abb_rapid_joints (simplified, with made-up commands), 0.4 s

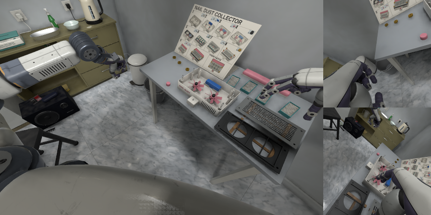R joints 85 81 -64 121 112 -73 -18, 420 -276 233, 0 0 -100, 51 86 0, 96, tips 15 -11 123, 24 104 125, 6 105 125, -10 40 68, -21 39 60. L joints 66 72 -65 110 65 -62 32, 557 342 104, 0 0 -100, -99 13 0, 11, tips 17 -29 106, 18 -66 108, 7 -43 74, -10 -40 66, -21 -40 59. Torso joints 599. Base. Head 14 54. Camera 121 18 521, 56 14 -81, 25 -97 0
T_ROB_R: MoveAbsJ [84.9,81.4,-63.7,121.1,112.1,-73.0,-18.1], v10, fine, tool0;
T_ROB_R: g_MoveTo 96.0;
T_ROB_R: Set_thumb [15.3,-10.8,123.5];
T_ROB_R: Set_index [23.7,103.8,124.9];
T_ROB_R: Set_middle [6.1,105.0,125.3];
T_ROB_R: Set_ring [-10.0,39.8,68.3];
T_ROB_R: Set_little [-21.3,38.7,60.0];
T_ROB_L: MoveAbsJ [65.9,71.9,-65.1,109.6,65.1,-61.9,32.2], v10, fine, tool0;
T_ROB_L: g_MoveTo 10.9;
T_ROB_L: Set_thumb [17.2,-28.5,106.4];
T_ROB_L: Set_index [17.5,-65.7,107.6];
T_ROB_L: Set_middle [6.5,-43.2,73.8];
T_ROB_L: Set_ring [-9.9,-40.1,66.0];
T_ROB_L: Set_little [-21.0,-39.5,59.4];
Set_torso [599.5];
Set_base [0.0,0.0,0.0];
Set_head [14.3,54.4];

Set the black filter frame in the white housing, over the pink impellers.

T_ROB_R: MoveAbsJ [79.3,86.5,-65.8,123.3,113.5,-62.5,-24.3], v80, fine, tool0;
T_ROB_R: g_MoveTo 82.3;
T_ROB_R: Set_thumb [15.2,-1.6,124.1];
T_ROB_R: Set_index [24.0,95.7,125.4];
T_ROB_R: Set_middle [6.1,95.9,125.3];
T_ROB_R: Set_ring [-10.1,40.3,66.2];
T_ROB_R: Set_little [-21.6,38.5,60.3];
T_ROB_L: MoveAbsJ [65.9,71.8,-65.2,109.4,65.1,-61.9,32.1], v10, fine, tool0;
T_ROB_L: g_MoveTo 11.0;
T_ROB_L: Set_thumb [17.4,-27.6,106.2];
T_ROB_L: Set_index [17.3,-66.1,107.3];
T_ROB_L: Set_middle [6.5,-43.2,73.9];
T_ROB_L: Set_ring [-10.0,-40.0,65.6];
T_ROB_L: Set_little [-21.5,-39.5,58.7];
Set_head [14.3,54.3];
